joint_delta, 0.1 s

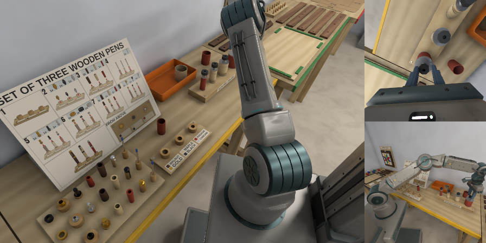R joints 63 59 -42 53 36 79 165, 177 -666 988, 0 0 -100, 99 16 0, 33. Torso joints 525. Base. Camera 217 312 1495, 12 -67 -73, -97 -23 5

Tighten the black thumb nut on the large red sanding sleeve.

R506494520502480491383500 B500500500
